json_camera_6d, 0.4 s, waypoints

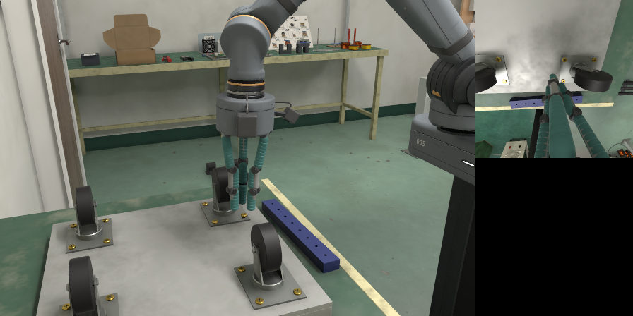R 10 80 773, -2 94 33, -88 -18 44, 19. Base. Camera 1215, -2 -93 -36
{"arm": {"position": [0.010, 0.080, 0.773], "rotation": [-0.474, 0.284, -0.833, -0.880, -0.177, 0.441], "gripper": 0.019}, "base": [0.000, 0.000, 0.000]}

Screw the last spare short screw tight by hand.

{"arm": {"position": [0.021, 0.075, 0.800], "rotation": [0.261, 0.322, -0.910, -0.964, 0.034, -0.265], "gripper": 0.019}, "base": [0.000, 0.000, 0.000]}
